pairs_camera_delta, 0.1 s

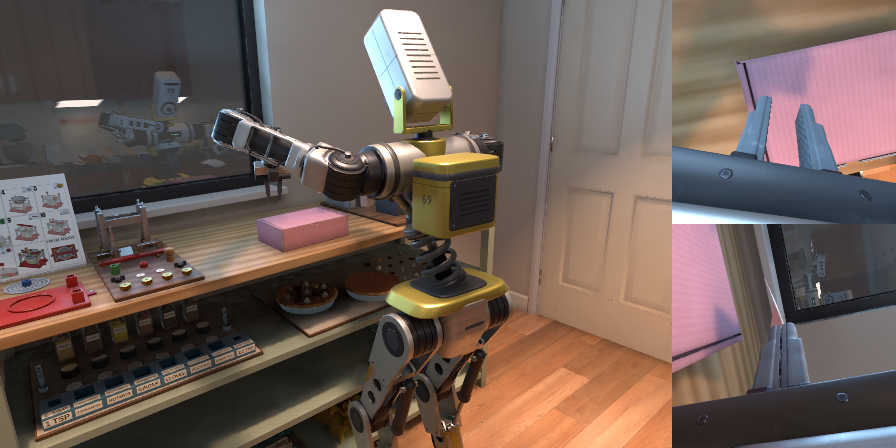R 11 -122 1529, -85 -7 53, -7 -97 -25, 0. L -203 -89 1472, -2 84 55, 98 -9 18, 24. Base. Camera 453, -4 -96 -27

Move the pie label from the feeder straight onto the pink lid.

R: position x=-43 y=+18 z=-42 rotation rx=-0.7 ry=-16.6 rz=-4.6 | L: position x=+0 y=+0 z=+0 | base forward=+0 left=+0 turn_left=+0.0
